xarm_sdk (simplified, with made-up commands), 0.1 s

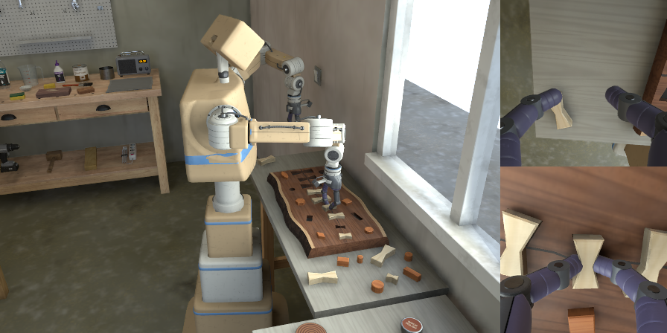R 396 -85 55, -2 5 -100, -44 90 5, 5, tips 0 -8 143, 0 14 145. L 299 400 166, 0 0 -100, 34 -94 0, 40, tips 0 29 146, 0 -28 147. Base. Camera 125 -1605 996, -2 89 -45, 100 0 -4
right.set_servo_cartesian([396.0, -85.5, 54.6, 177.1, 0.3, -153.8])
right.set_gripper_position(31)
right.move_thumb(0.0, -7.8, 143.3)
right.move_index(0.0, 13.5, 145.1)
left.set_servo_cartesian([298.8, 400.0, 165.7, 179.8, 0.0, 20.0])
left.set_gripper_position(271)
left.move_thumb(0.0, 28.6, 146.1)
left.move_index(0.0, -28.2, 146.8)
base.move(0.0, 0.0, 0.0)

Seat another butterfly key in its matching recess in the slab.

right.set_servo_cartesian([396.7, -85.6, 53.1, 177.2, 0.1, -153.8])
right.set_gripper_position(0)
right.move_thumb(0.0, -8.8, 143.3)
right.move_index(0.0, 13.5, 146.1)
left.set_servo_cartesian([299.4, 400.0, 165.8, 179.8, 0.0, 20.0])
left.move_thumb(0.0, 28.4, 146.0)
left.move_index(0.0, -28.2, 146.7)
base.move(-0.1, 0.2, 0.0)
